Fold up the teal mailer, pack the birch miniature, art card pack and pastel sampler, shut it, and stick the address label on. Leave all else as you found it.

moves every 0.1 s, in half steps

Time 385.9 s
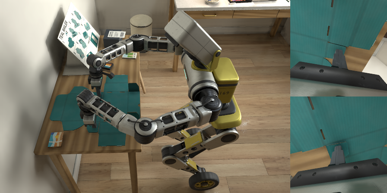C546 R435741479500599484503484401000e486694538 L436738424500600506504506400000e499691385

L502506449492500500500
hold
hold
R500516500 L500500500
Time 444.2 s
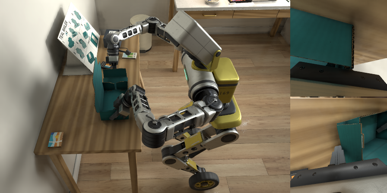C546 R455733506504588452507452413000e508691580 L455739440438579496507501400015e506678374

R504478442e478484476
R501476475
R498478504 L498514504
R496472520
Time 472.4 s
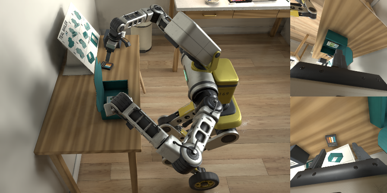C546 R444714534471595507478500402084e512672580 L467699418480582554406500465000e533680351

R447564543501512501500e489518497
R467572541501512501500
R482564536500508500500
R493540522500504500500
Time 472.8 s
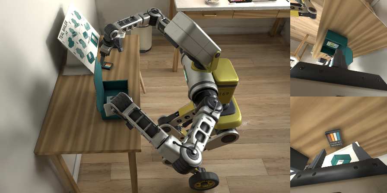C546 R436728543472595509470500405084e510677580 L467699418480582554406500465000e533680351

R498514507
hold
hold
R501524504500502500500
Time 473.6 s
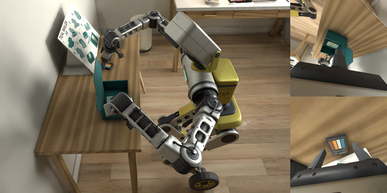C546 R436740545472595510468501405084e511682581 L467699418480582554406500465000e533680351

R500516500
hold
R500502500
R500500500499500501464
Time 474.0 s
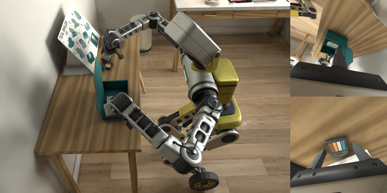C546 R436741545471595510468500405080e510683582 L467699418480582554406500465000e533680351

hold
R500500500
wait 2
R500500500500502500492
hold
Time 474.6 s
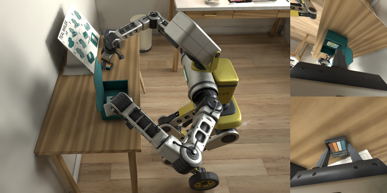C546 R436741545471595510468500405055e511683582 L467699418480582554406500465000e533680351

hold
R500462500500498500500
R501424499500496500500e507468499
R507404493500492500500
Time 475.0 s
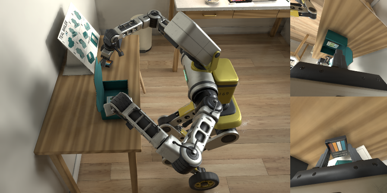C546 R436736545471595509468500405055e511680582 L467699418480582554406500465000e533680351

R518406487501488499500
R535418473501488499500
R553434460500488500500
R559458443500488500500
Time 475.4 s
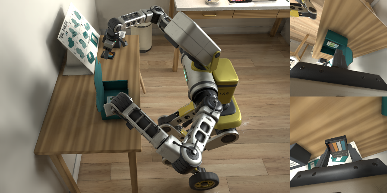C546 R443715539470595507477500403055e514674582 L467699418480582554406500465000e533680351

R558478427500488500500e500478492
R546490414500488500500
R532494408499488499500 L500500500
R521498402499488499500
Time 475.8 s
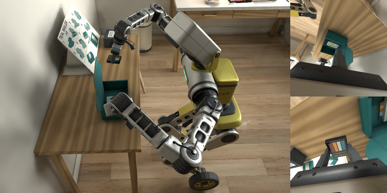C546 R453712524469595505485500401055e511670578 L467699418480582554406500465000e533680351

R514500400500488500500
R511502400500488500500e460476439
R507502401499488499500e463476433
R507504401500488500500
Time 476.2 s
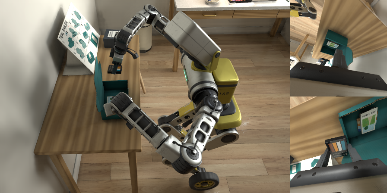C546 R456712502470595502494501400055e502665564 L467699418480582554406500465000e533680351

R507508401500486500500
R504514401499488501500
R504518404499488501500
R502522411500488500500e476502427
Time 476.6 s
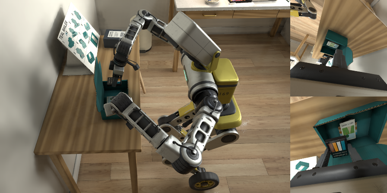C546 R457715478470595499505501400055e495664548 L467699418480582554406500465000e533680351

R502522425500490500500e483502437
R500514456499494501500
hold
R500500500
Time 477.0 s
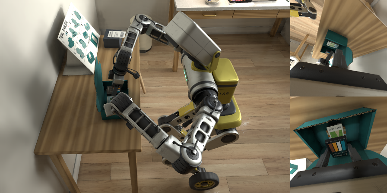C546 R457718467469595498509500400055e492665539 L467699418480582554406500465000e533680351

hold
R500502500
R499514501
R500528503
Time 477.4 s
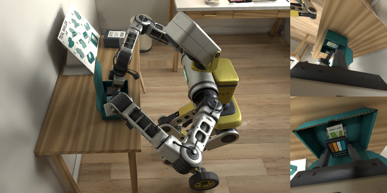C546 R457720467469595497509500400055e492666539 L467699418480582554406500465000e533680351

R500540503
R500546500
R500550500
R500548500
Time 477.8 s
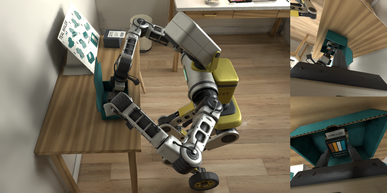C546 R457729467469595497509500400055e490670539 L467699418480582554406500465000e533680351

R500536500e497510500
R500520500
R501508499
R500504500499500499519
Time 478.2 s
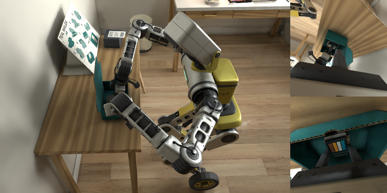C546 R457735467469595497509500400055e490672539 L467699418480582554406500465000e533680351

hold
hold
hold
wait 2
R500464500
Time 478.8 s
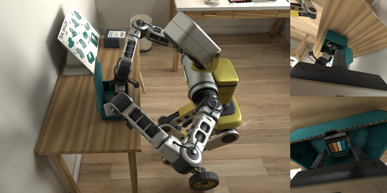C546 R457734467470595497510500400074e490672539 L467699418480582554406500465000e533680351

R501426501
R500408508501500501500
R498414515501496501466
R499434523500482500500e517474530
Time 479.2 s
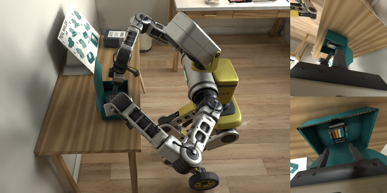C546 R457715470469595496513500401049e492665541 L467699418480582554406500465000e533680351

R502454528497470500500
R500466533497464503500
R500474538497462503500
R500480541499462501500
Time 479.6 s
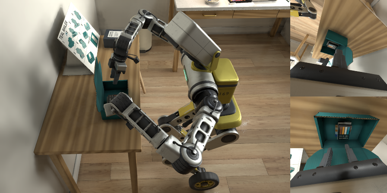C546 R457708477471594485539498408040e496665552 L467699418480582554406500465000e533680351

R498484545499464501500
R500486544499464501500
R500486544496464501500 L494496503501502501500
R500486544496464501500 L471482513507506502500
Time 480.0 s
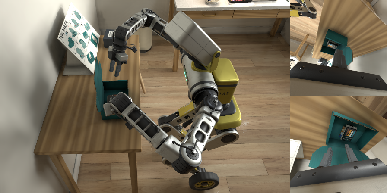C546 R457705486474594477560497420040e500669564 L467699418480582554406500466000e533680351

R498484545499462501500 L445466526514512501500
R497486547499462501500e521510535 L431456531518516502500
R495486545497464503500 L425454534520518504500
R490484542497464503500 L425450537521518505500
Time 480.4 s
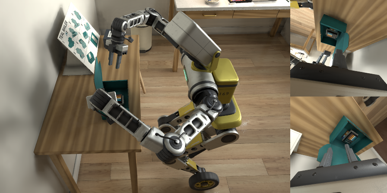C546 R456702497482593467582496443040e504672572 L451688426487573568402502479000e520678360

R483486540499462501500 L426452538521518502500
R476486536499462501500 L429456544521516502500
R469486531499464501500 L437462558518514505500
R461488522497464503500 L456478576511508503500e454482577
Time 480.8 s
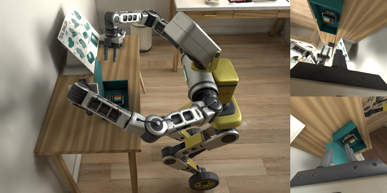C546 R450698505491592462595496468040e504675573 L437679437494562578400502491000e505675378

R457490515497464503500 L474490590e472484561
R456492511499464501500 L485496593e478490550
R453492508500462503500 L489498594e481492550
R450492505498462504500 L490500596e482492554
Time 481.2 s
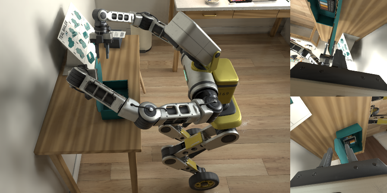C546 R440697507502591459600497497040e498675564 L433679458494562579400502491000e500673391

R455494504497466503500 L492500595
R473496503499480501500 L491500582
L493500563
L497500535
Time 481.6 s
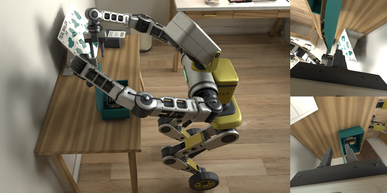C546 R436696507507591458600497510040e494674556 L432679474494562578400502491000e496672403

L500500511
R499500499
hold
R502506496 L500500500
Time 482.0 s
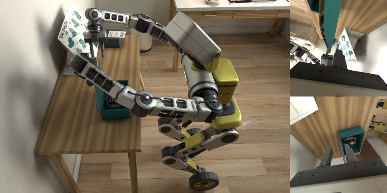C546 R436696507506591458600497509040e494674556 L432679474494561579400502491000e496672404

R511530482500500503500
R517554468
R514554471
R506542480e500516508 L503500500
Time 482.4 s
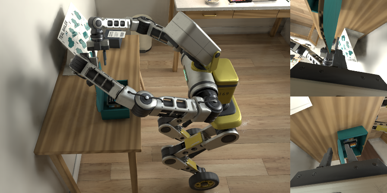C546 R438706502505591459600499509040e495679560 L432679474494561579400502491000e496672404

R502522490e501504504 L521506497494500500500
R500506497500500500460 L538510494490500501500
L540508496493500501500
R500500500 L533506500496500501500
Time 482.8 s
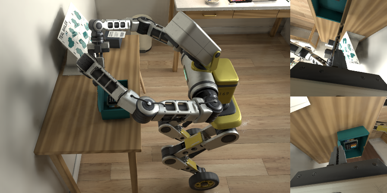C546 R438708501505591459600499509003e495680560 L439680474493565576400501490000e498672397

L528510501494502500500e509494478
L527516503492502500520
L520528501487500498500
L511542500483500496538
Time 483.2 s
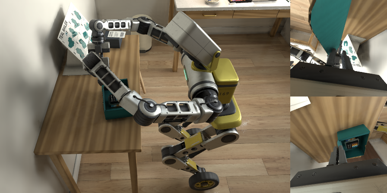C546 R439708501504591458599500510004e495680561 L443683474493570571401500490031e500670393

L506548500480502496500
L504544499479502498500
L500530497
R499500501500502497500
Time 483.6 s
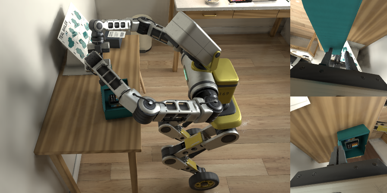C546 R439708501504591458600500510002e495680560 L444690475494576564400500490038e499670395

hold
hold
L500526497487502501500
L503546497479502503500
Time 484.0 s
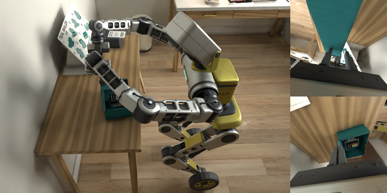C546 R439708501504591458600500509002e495680560 L444692475494579560400499491037e499670395

L503554497483500502500e499502501
L499550499492500500500e499506499
L486532497
L480514499
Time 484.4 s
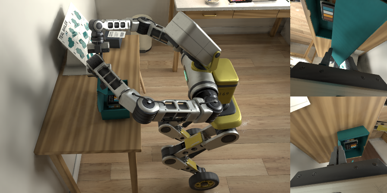C546 R438708501504591458600499509002e495680560 L444700474494583556400499491038e498671396

L485504498499500501500
hold
L497502500
L497502500500500500461
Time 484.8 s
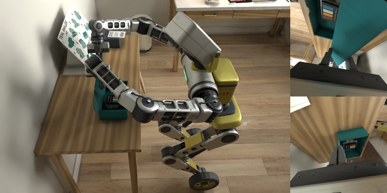C546 R438708501505591458600499508002e495680560 L442700474494583556400499491038e498671397

hold
hold
hold
hold
hold
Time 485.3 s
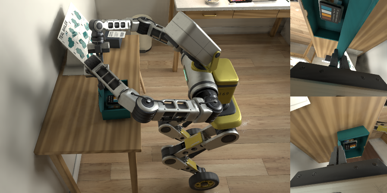C546 R439708501504591458600500510003e495680560 L442700474494583556400499490007e498671397

L506496503499502501523
L511484503
L508454500499500501500
L505430493496500501500
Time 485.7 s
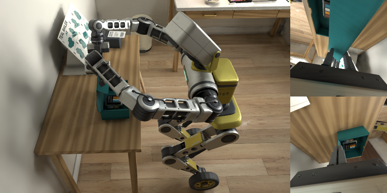C546 R438708501505591458600499509002e495680560 L443693474493583555400498491030e498669398

L505424473494500500500
L505434446493500498510
L503462421493502498500e520478471
L505486408494502500500e519490450
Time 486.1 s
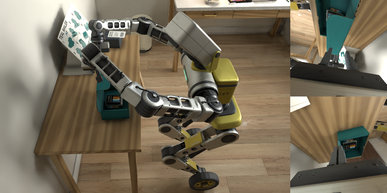C546 R438708501505591458600499509002e495680560 L444682461494586551400498492040e502663397

R500500500 L504500401494500500500e521500443
L504502401493500498500e520504448
L503502402493500498500e520502454
L504504404493502498500
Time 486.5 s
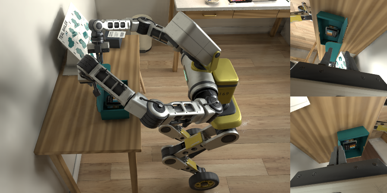C546 R438708501505591458600499509002e495680560 L445682442495588547400498492040e506663385

L505522408493502498500
L503544421494500500500
L502562443494500500500
L501564466494500500500
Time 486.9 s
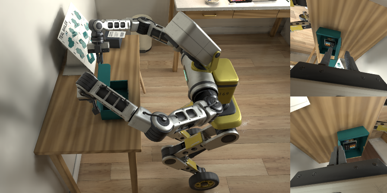C546 R438708501505591458600499509002e495680560 L446692424496590543400499493040e510668375

L502542485
hold
hold
hold
hold
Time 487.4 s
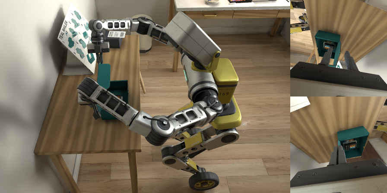C546 R438708501505591458600499509002e495680560 L446696423496591542400499492040e510671372

L491530517500502500500e494504505
L483558532499504501500
L487558531499504501500
L496542520
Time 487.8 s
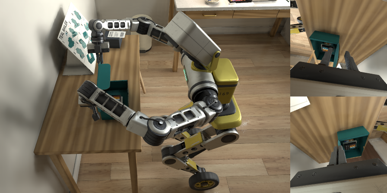C546 R438708501505591458600499509002e495680560 L444706428496591542400498495040e508673374

L500522508
L500506503
hold
L500498500500500500460
L500500500
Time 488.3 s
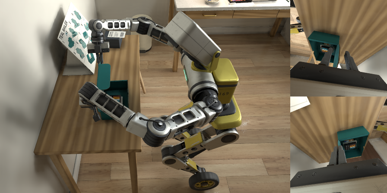C546 R438708501505591458600499509002e495680560 L444708429496591542400498495039e508675374

hold
hold
R501500501500502500500 L500500500501498501500
R503500500500516503500 L504500502501486501500
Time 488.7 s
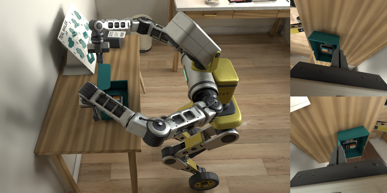C546 R438708501504591458600499509002e495680561 L444708429496591542400498494002e508675374

R506500500500532503500 L506500503501472501500
R504500499499536501500 L503500503501464501500
R500500497499536501500 L500500503501462501500
R496500496500536500500 L494500503501464499500e513488491
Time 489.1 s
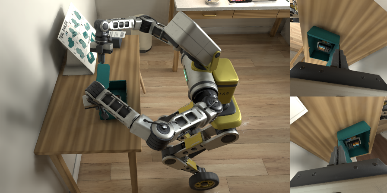C546 R439708501493591458599502487002e498680566 L445708429487591540404498473002e512674369

R492500494499536499500 L490500504501464499500
R488500492499536499500 L487500507500464500500
R486500491500536500500e504484499 L484500506501464501500
R483500491500536500500 L481500506501464501500
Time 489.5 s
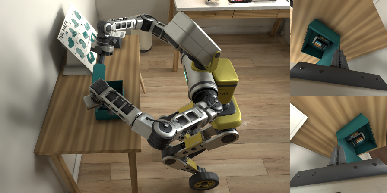C546 R437708500482590461592501460002e499678567 L442708430477590536414499448002e513672369

R482500489500536500500 L478500509500464500500
R478500488500536500500 L476500509500464500500e494480517
R476500486500536500500 L476500509500464500500
R476500486499536499500 L474500510500464500500
